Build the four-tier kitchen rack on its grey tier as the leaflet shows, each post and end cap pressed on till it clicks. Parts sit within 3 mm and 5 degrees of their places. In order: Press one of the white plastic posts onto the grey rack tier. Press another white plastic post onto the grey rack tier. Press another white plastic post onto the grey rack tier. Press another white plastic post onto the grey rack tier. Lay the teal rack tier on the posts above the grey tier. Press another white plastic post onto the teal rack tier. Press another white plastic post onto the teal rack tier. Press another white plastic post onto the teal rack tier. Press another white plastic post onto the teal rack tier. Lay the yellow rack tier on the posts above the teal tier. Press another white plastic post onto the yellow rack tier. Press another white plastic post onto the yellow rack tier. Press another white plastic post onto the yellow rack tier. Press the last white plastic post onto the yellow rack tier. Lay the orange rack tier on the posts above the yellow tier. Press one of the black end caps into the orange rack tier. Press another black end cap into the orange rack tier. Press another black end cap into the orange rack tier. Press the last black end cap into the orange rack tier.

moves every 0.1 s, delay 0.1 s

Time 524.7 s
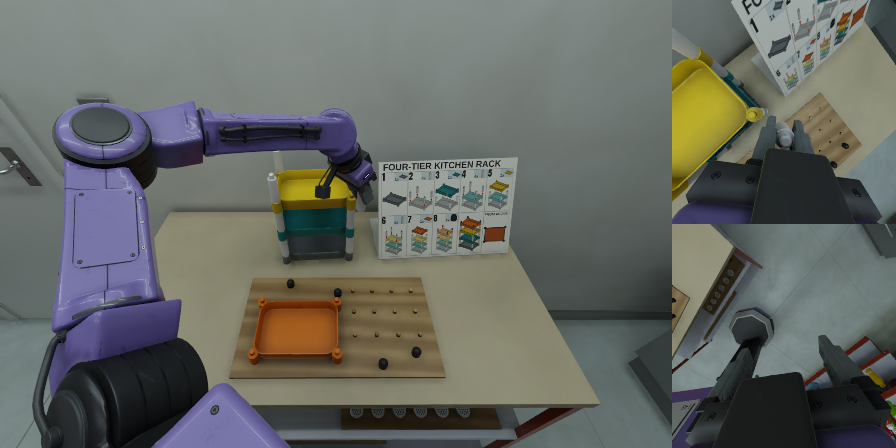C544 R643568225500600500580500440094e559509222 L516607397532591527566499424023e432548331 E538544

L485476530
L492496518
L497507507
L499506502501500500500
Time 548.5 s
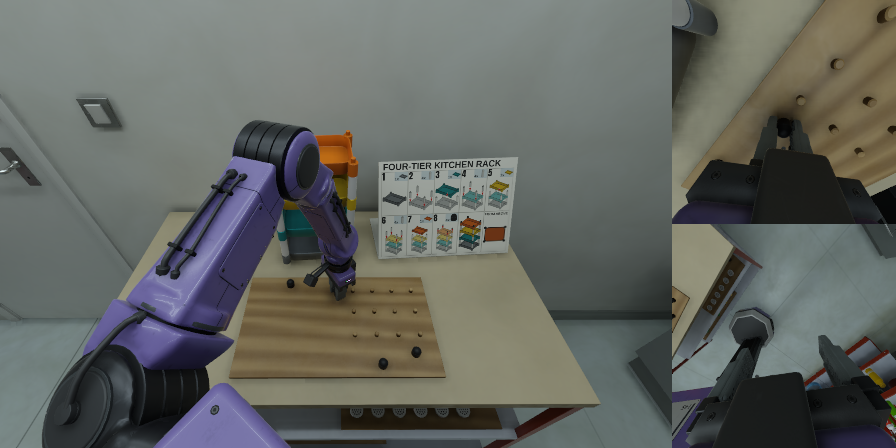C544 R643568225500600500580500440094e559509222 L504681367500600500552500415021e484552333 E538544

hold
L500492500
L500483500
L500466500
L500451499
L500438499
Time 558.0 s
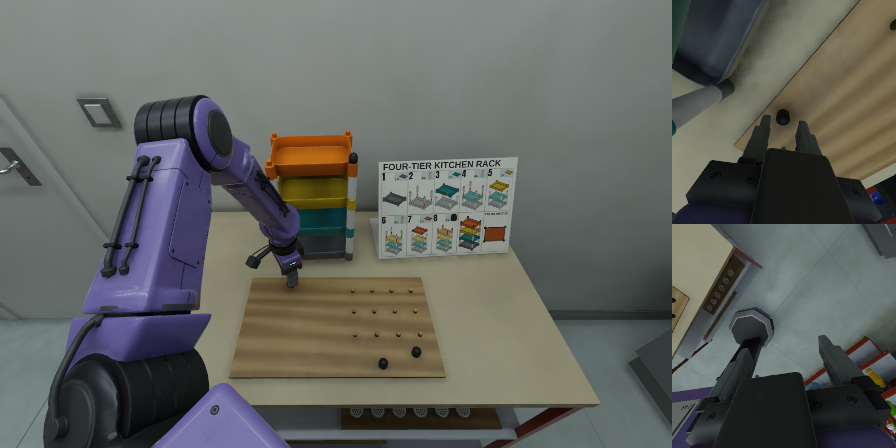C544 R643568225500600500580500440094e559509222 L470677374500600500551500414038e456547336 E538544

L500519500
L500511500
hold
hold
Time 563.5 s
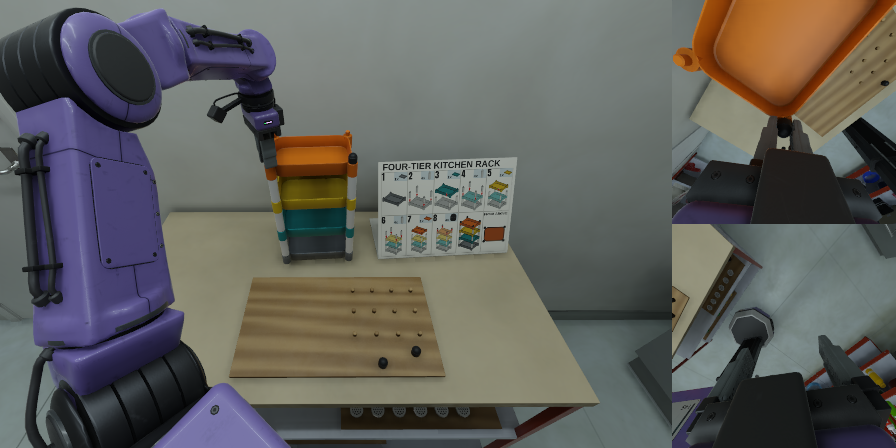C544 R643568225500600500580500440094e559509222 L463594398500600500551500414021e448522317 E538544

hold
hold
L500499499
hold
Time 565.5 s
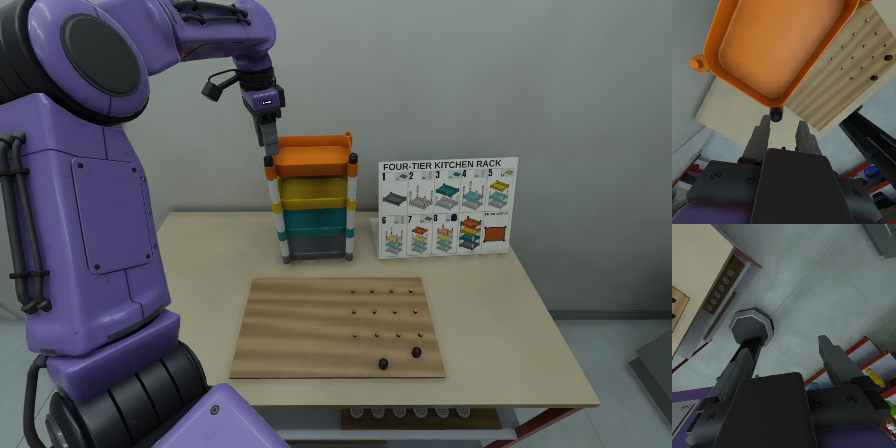C544 R643568225500600500580500440094e559509222 L468582393502600499544498410038e448518312 E538544

L538530454499518494500
L537540456498519493500e483495487
L536546458498520493500e482501495
L535548459498521492500e484504501
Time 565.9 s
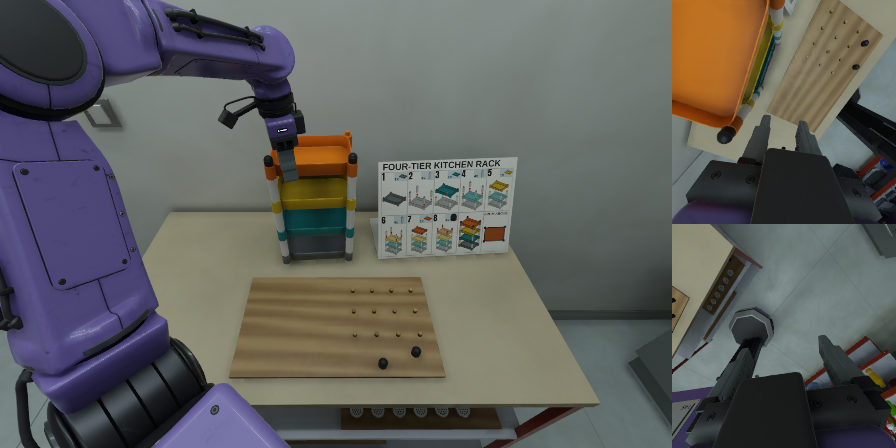C544 R643568225500600500580500440094e559509222 L482596376510599496521495402038e443515306 E538544

L535548459498521492500e487507505
L535546459498522492500
L535546459499522492500
L534545459499522492500
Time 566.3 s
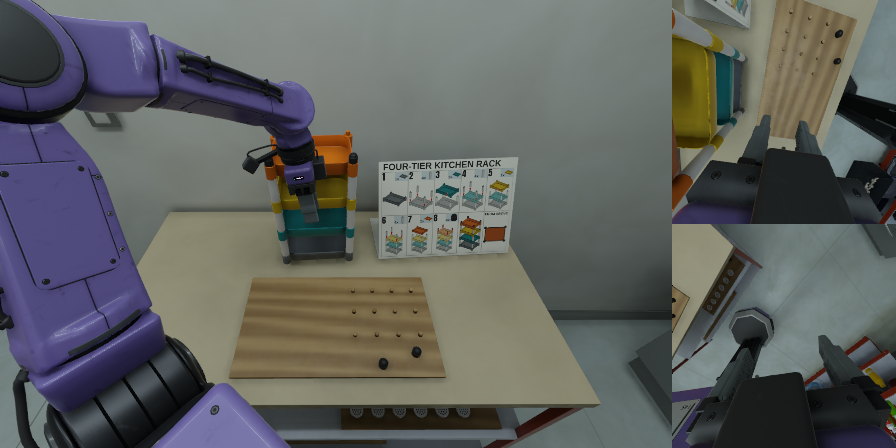C544 R643568225500600500580500440094e559509222 L493610364516598492498492400038e440518309 E538544

L533546459499522492500
L533546460498522492500
L533546460498522492500
L534546459498522491500
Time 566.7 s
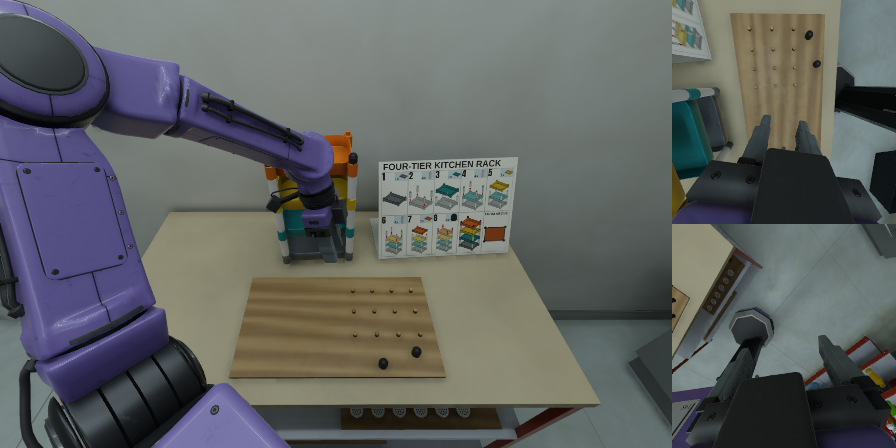C544 R643568225500600500580500440094e559509222 L505626351522596485471492405038e440523316 E538544

L534547459499522491500
L534547459499522492500
L534547459499521492500
L533548459499520493500
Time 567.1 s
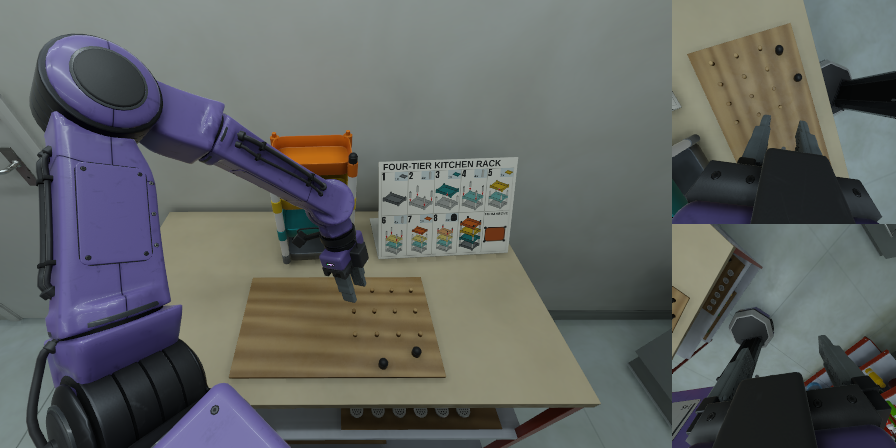C544 R643568225500600500580500440094e559509222 L518643335526594477445495417038e447531326 E538544

L533549459499519493500
L531550461499517493500
L530550463499516493500
L524545470499513495500
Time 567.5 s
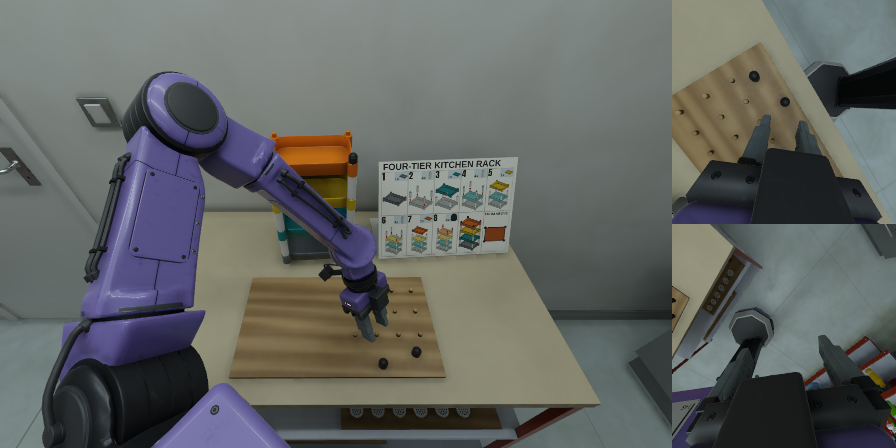C544 R643568225500600500580500440094e559509222 L527658323527592471430498429038e459543334 E538544

L517537479499508496500
L510525489500504498500
L504513495
hold
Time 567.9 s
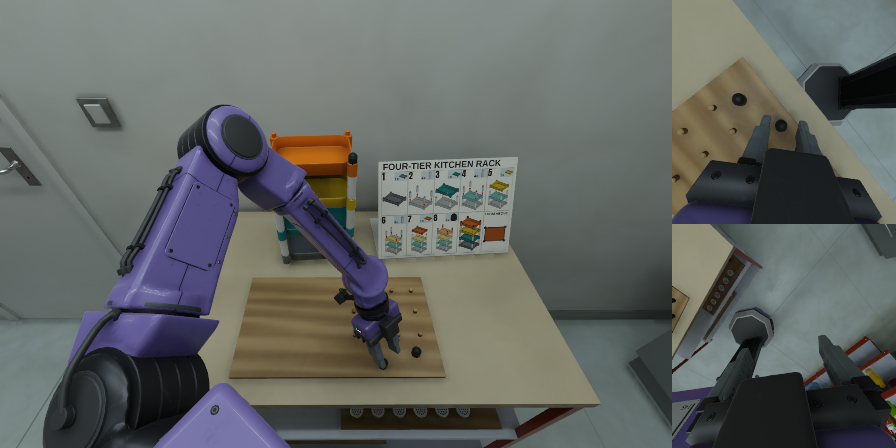C544 R643568224500600500580500440094e559509222 L532668318528591468424500435038e467551337 E538544

hold
hold
hold
L500506500
L500513500
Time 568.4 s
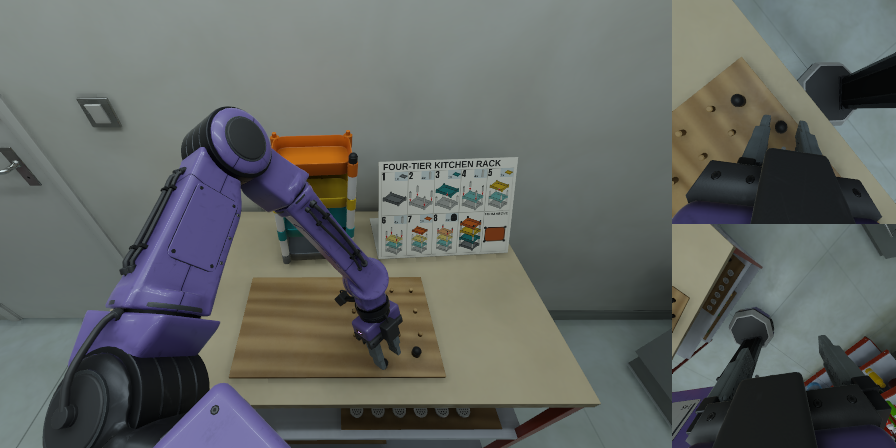C544 R643568225500600500580500440094e559509222 L532668318528591468425500434038e467551337 E538544

L500522499
L500526499
L500524500
L500519500
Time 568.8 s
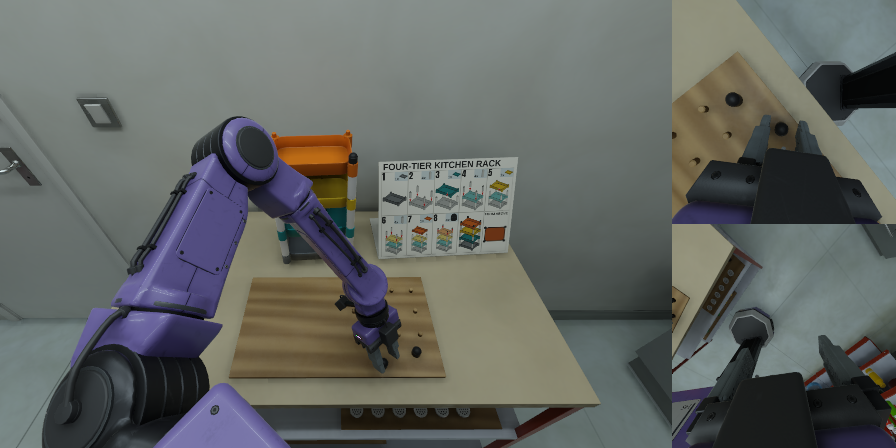C544 R643568225500600500580500440094e559509222 L532676317528591468425500434038e470557339 E538544

L500511500
hold
hold
L500499500500500500462
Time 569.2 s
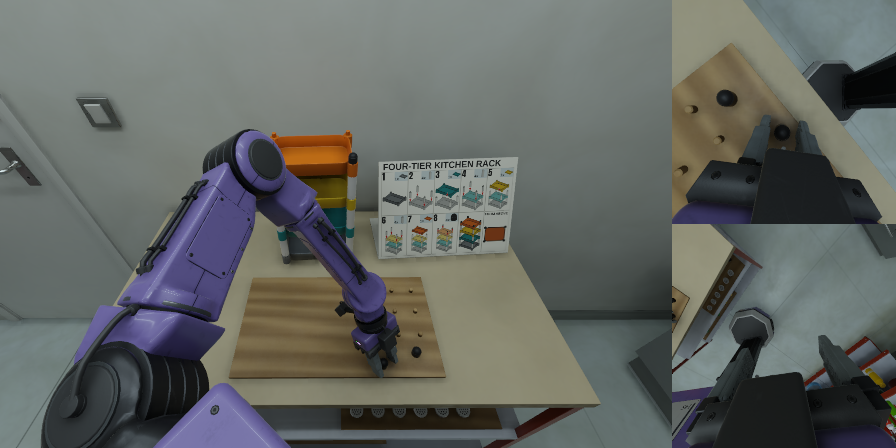C544 R643568225500600500580500440094e559509222 L532679317528591468425500434038e471559339 E538544

hold
hold
hold
hold
hold
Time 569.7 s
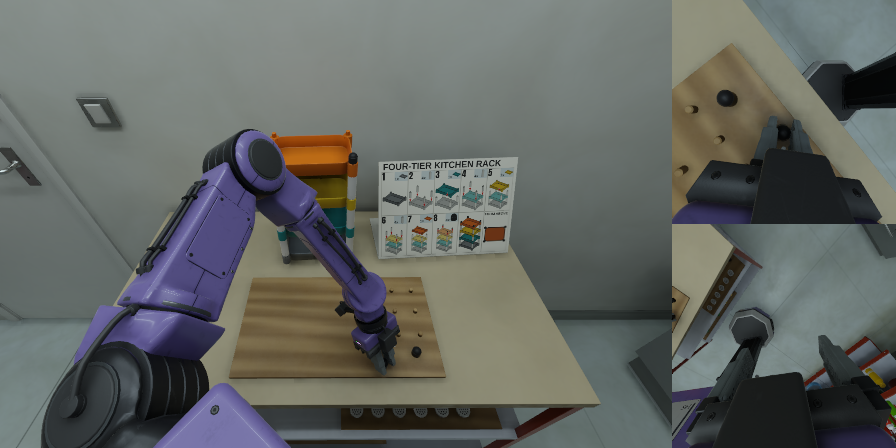C544 R643568225500600500580500440094e559509222 L532679317528591468424500434020e470559339 E538544

L500493500
L500483501500499500500
L499465502500497500500
L498450503500494500500
L496438508500489500500
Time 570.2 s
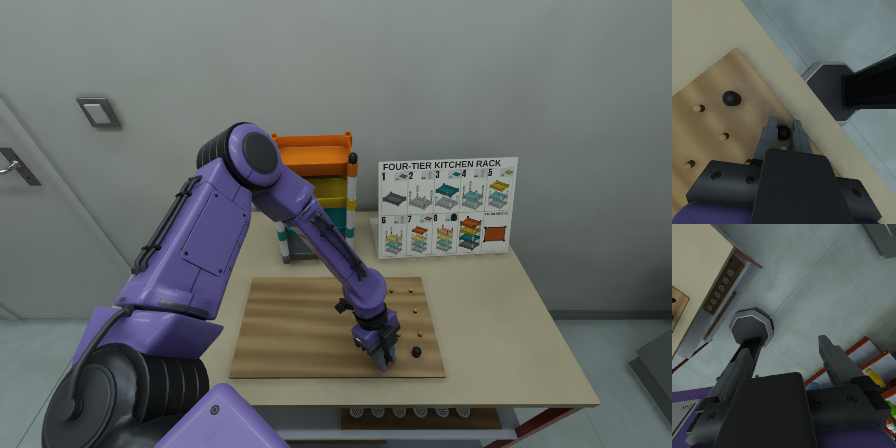C544 R643568224500600500580500440094e559509222 L532672318529591469426500433020e467551337 E538544

L493433512500486500500
L490432519499483500500
L486434525499482500500
L482438533499481501500
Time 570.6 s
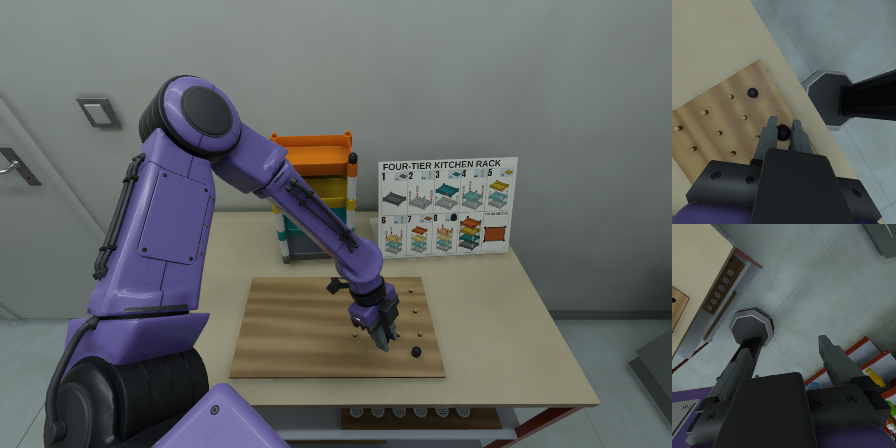C544 R643568225500600500580500440094e559509222 L529650323534591474438501422020e454535330 E538544

L478443538499480501500
L475448544500479501500
L473452548500479500500
L471456552500478500500
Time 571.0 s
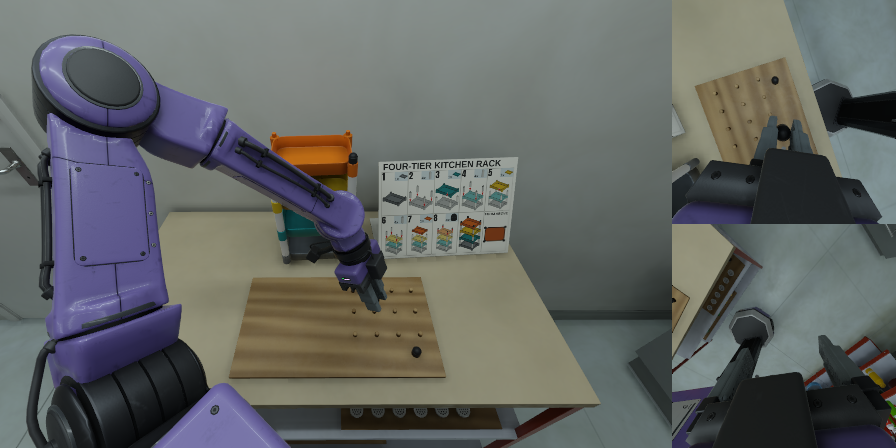C544 R643568225500600500580500440094e559509222 L522630335539591483458500409020e439527320 E538544

L469460554500478500500
L469464553499478501500
L470467552499479501500e504479477
L470467552499478501500e529467472
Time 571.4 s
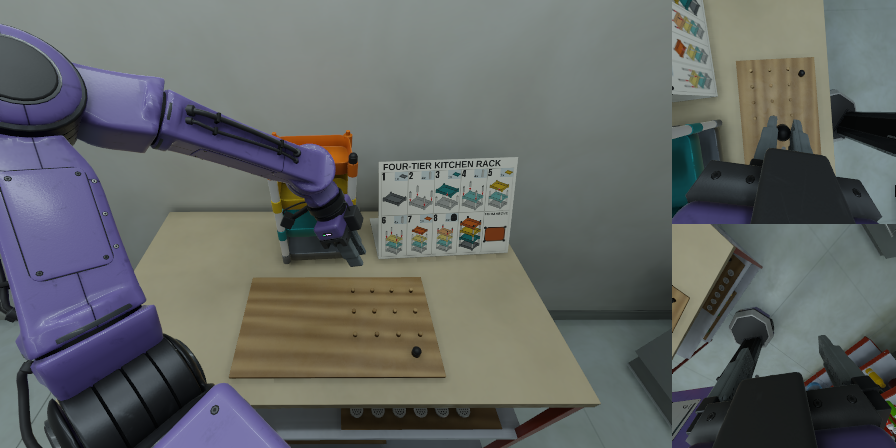C544 R643568225500600500580500440094e559509222 L512617353542590492482500402020e432524312 E538544

L469464554501478501500e541465471
L469461556501477501500e533476479
L469461556501477500500e519489489
L467462557500477500500
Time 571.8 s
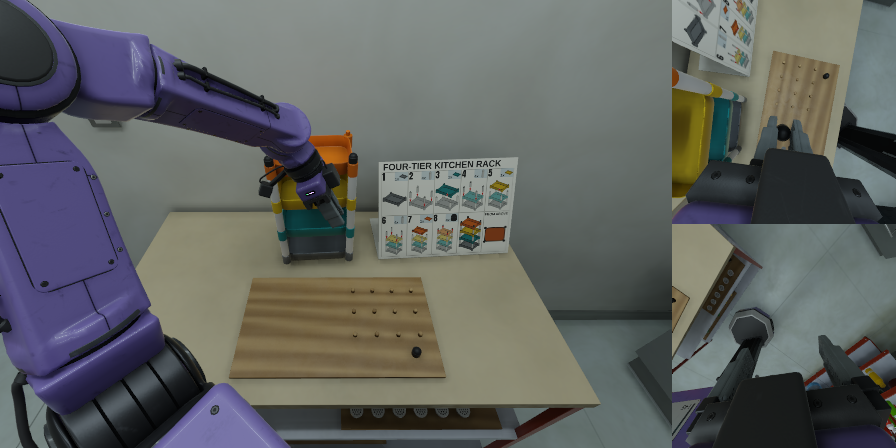C544 R643568225500600500580500440094e558509222 L499603373542591505512500401020e442515305 E538544

L465464557500477500500
L465463557501477500500
L466463555501477500500
L468463554501478500500
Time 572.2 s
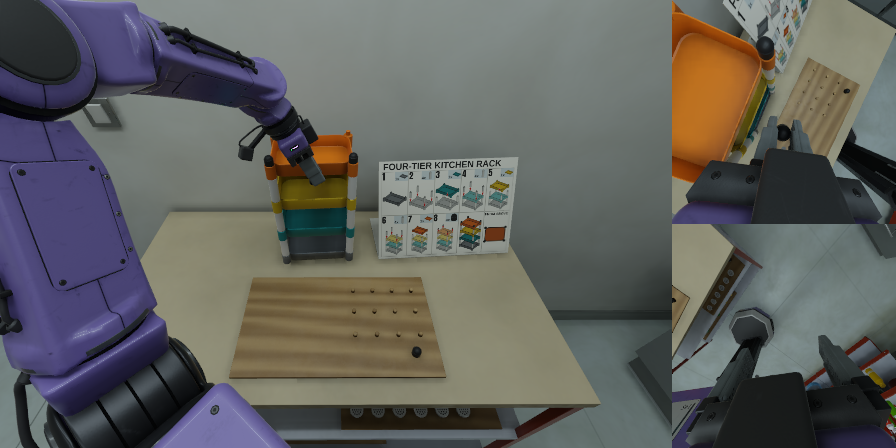C544 R643567224500600500580500440094e559509222 L490592390540591514534499406020e445515306 E538544

L467463554500479501500
L466464556500479500500
L465465557500480500500
L465470559501481500500
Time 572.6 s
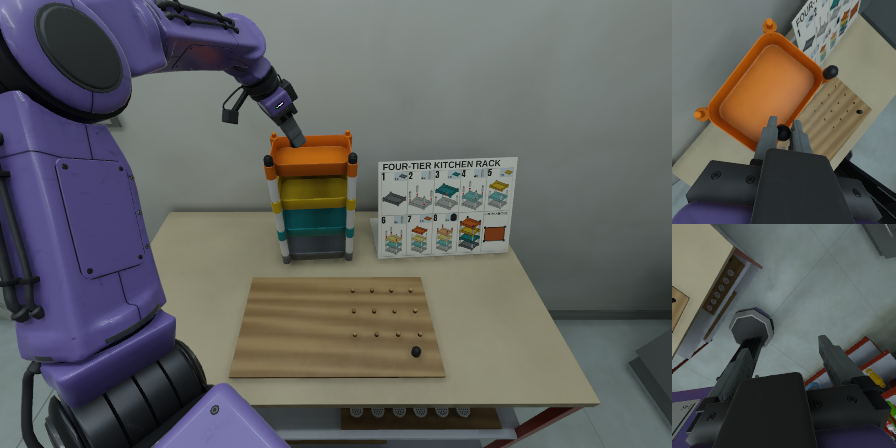C544 R643568225500600500580500440094e559509222 L476578411534591524559499419020e448520315 E538544

L465477560501482500500
L467496555501483501500
L471519547501484500500
L479534532501488500500
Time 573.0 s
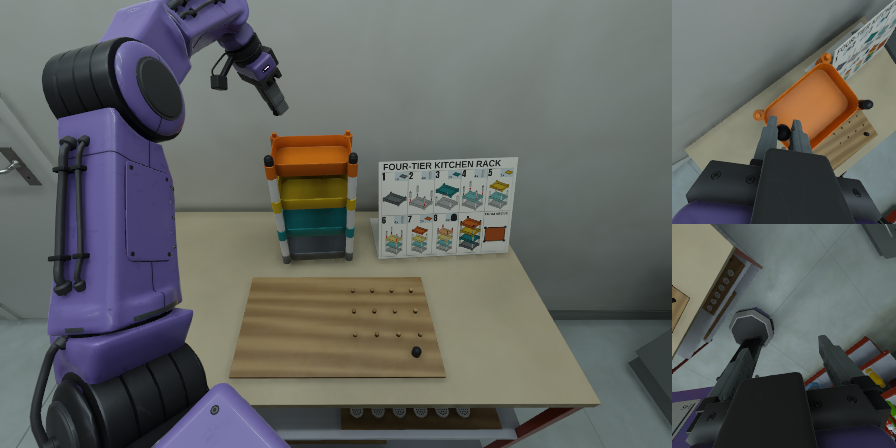C544 R643568225500600500580500440094e559509222 L466573427529591530572499431020e450535329 E538544

L488535517
L496524506
hold
hold
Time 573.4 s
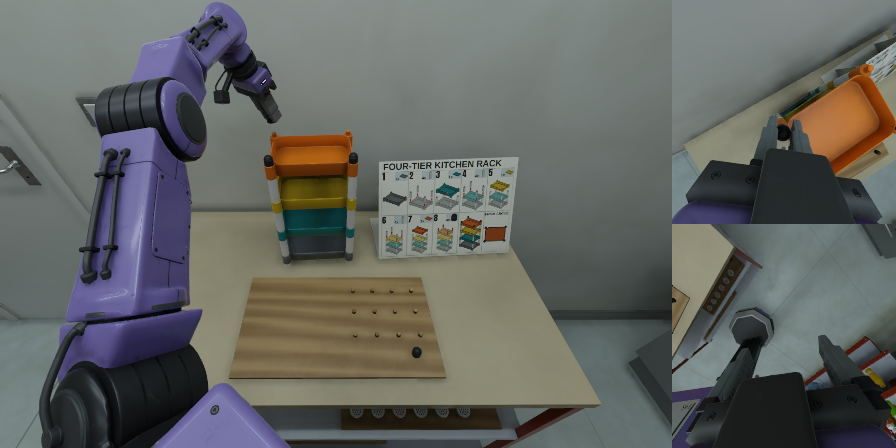C544 R643567224500600500580500440094e559509222 L462584433527591533578500437020e450539331 E538544

hold
L500501500
hold
hold
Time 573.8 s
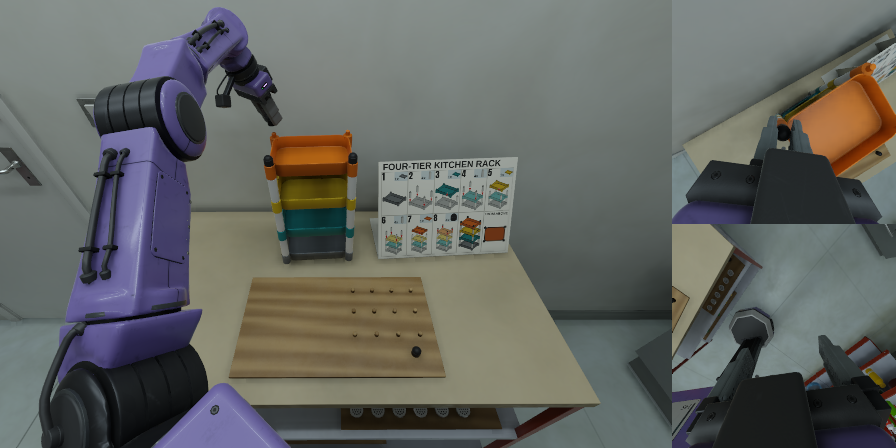C544 R643568224500600500580500440094e559509222 L462584433527591533578500437020e450539331 E538544

L500504500
L500510500499500501500
L500516500
L499518500499500501500
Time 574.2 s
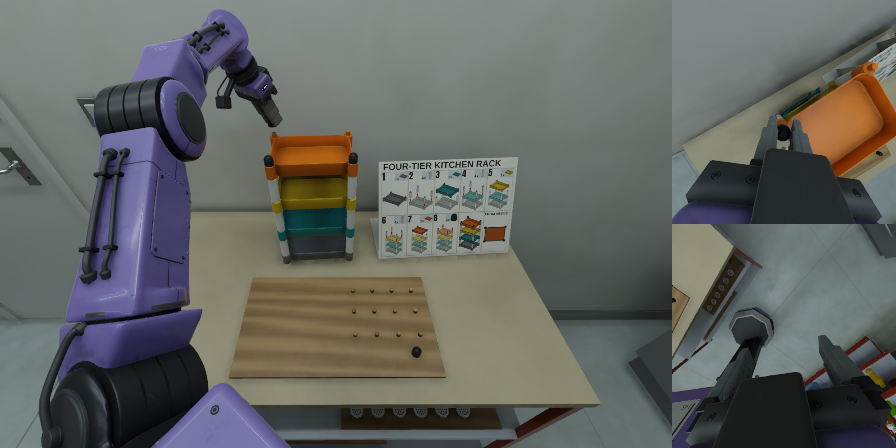C544 R643568225500600500580500440094e559509222 L462586434526591532578500437020e450540332 E538544

L499518500
L500517500
L500515501
L500514502
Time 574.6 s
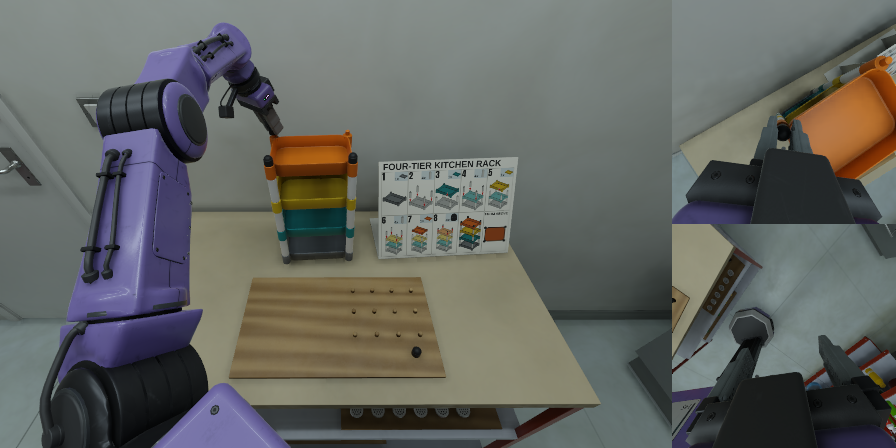C544 R643568225500600500580500440094e559509222 L462592434526591532578500437020e450540332 E538544

L500510502
L500511502
hold
hold
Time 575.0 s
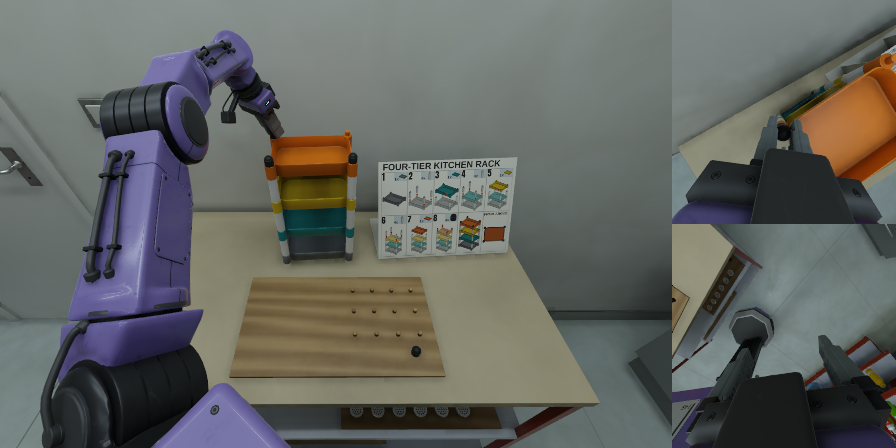C544 R643568225500600500580500440094e559509223 L462593435526591533578501437020e450541333 E538544

L499504501
L499499499
L499498499
hold
hold
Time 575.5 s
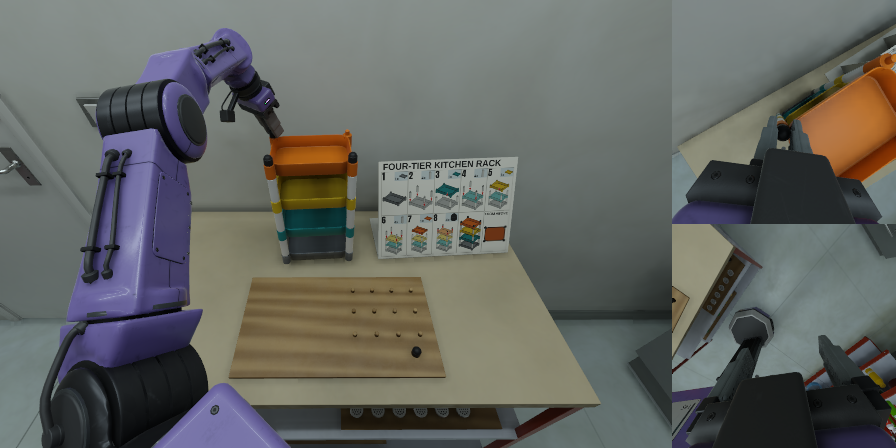C544 R643568224500600500580500440094e559509222 L462592433526591532578500437020e450540332 E538544

hold
hold
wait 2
L500501500
L500503499
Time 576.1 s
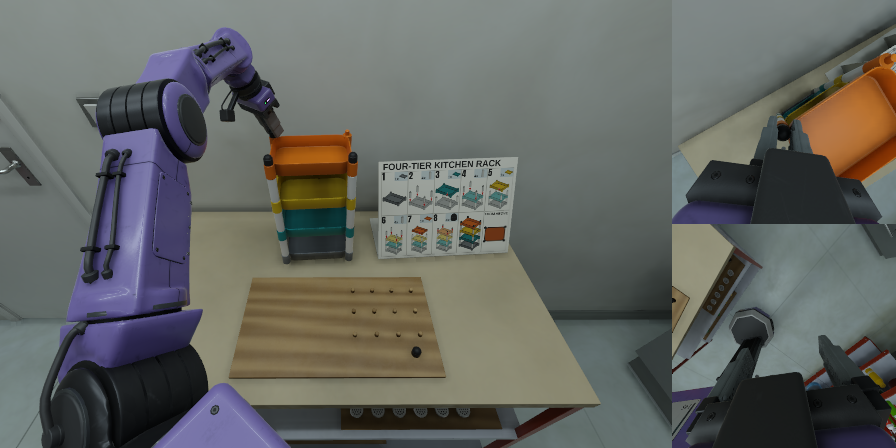C544 R643568224500600500580500440094e559509222 L462592433526591532578500437020e450540332 E538544

hold
L500501499499500500518
hold
hold
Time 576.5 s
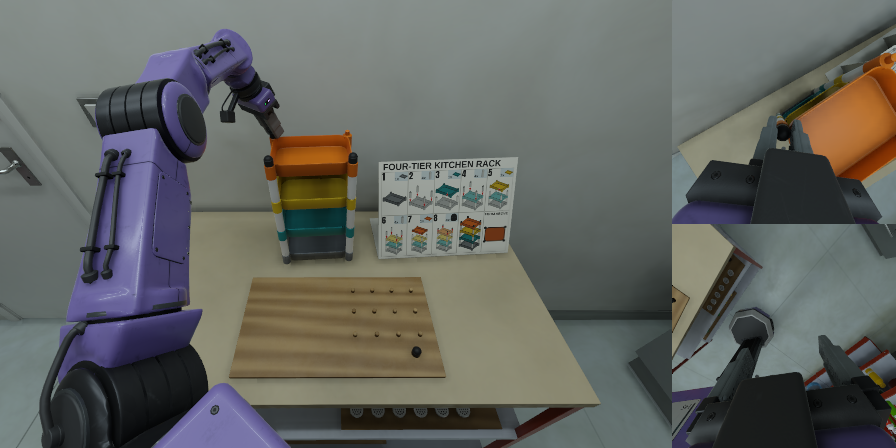C544 R643568225500600500580500440094e559509222 L462593434526591532578500437038e450540332 E538544

hold
L500499500
L500494500
L500488500
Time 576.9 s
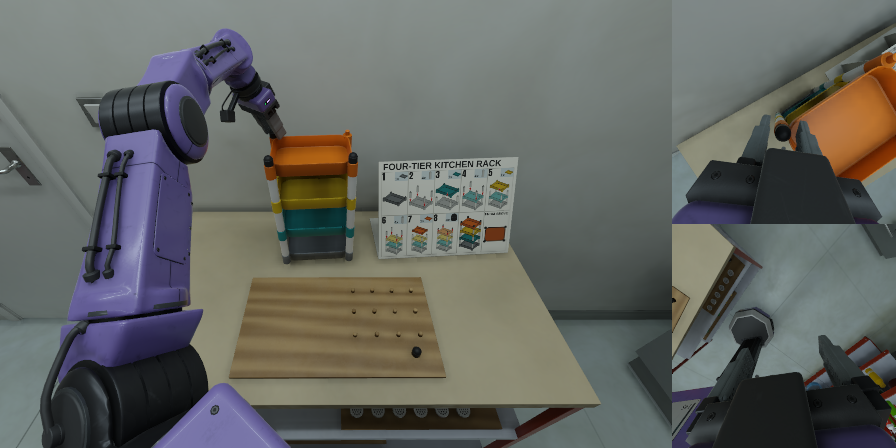C544 R643568224500600500580500440094e559509222 L462593434526591531578500437038e450541332 E538544

L500478500
L500471500
L500471499
L500478499
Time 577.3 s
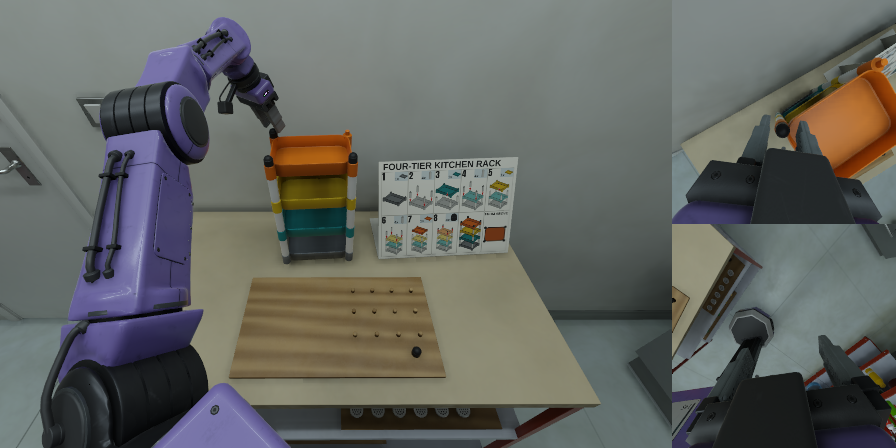C544 R643568224500600500580500440094e559509222 L462585434526591531578500437038e451541333 E538544

L500487499
hold
hold
hold
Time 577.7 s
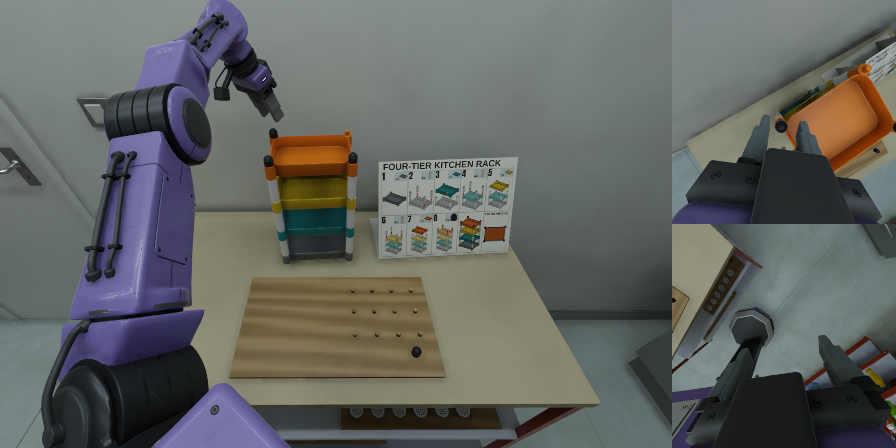C544 R643568224500600500580500440094e559509222 L462581433526591531578500437038e451541333 E538544

hold
hold
Le496500500
Le491502500
Le487504500
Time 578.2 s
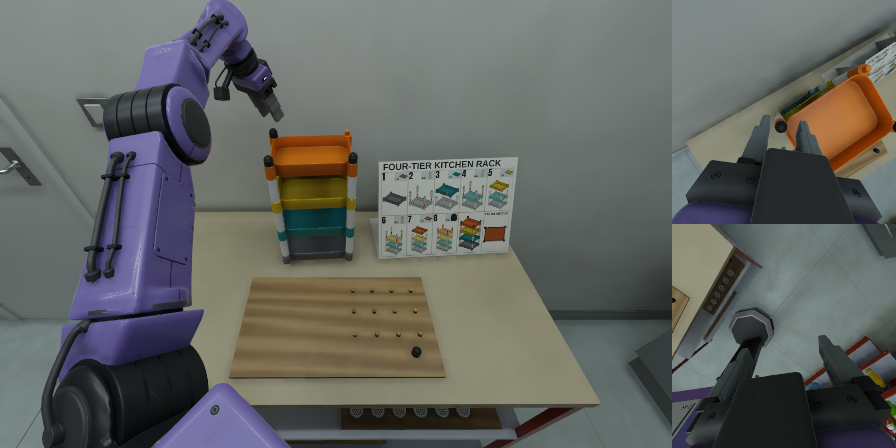C544 R643568225500600500580500440094e559509222 L462581433526591531578500437038e450542333 E538544

L500500500e486505501
Le486506501
Le487507502
Le488509502
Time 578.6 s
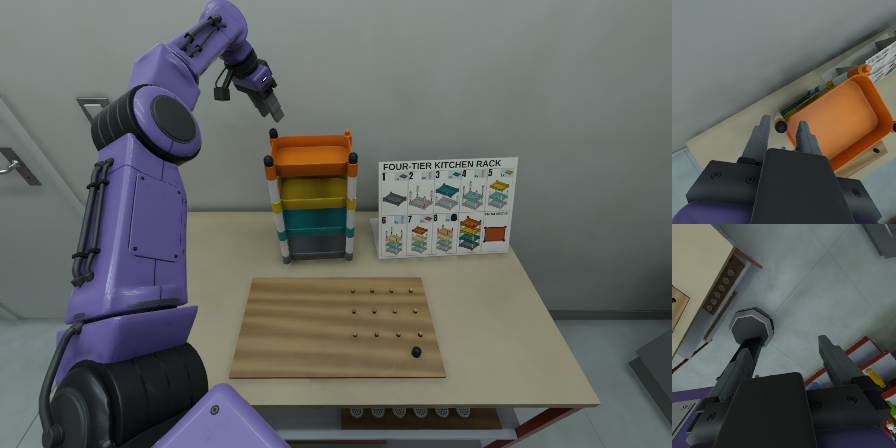C544 R643568225500600500580500440094e559509222 L462581433526591531578499437038e445544333 E538544

L501500500e489510502
Le490510503
Le491510503
Le492511503
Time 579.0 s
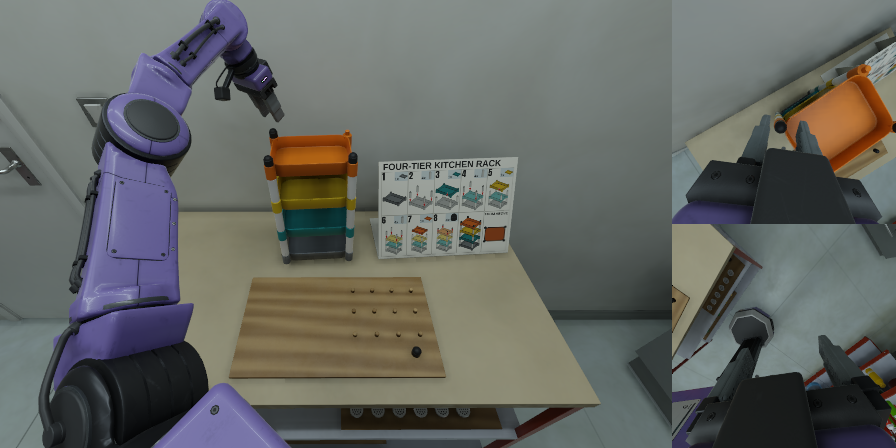C544 R643568225500600500580500440094e559509222 L462581433526591531578500437038e441547334 E538544

Le492512503
hold
Le496508502
hold
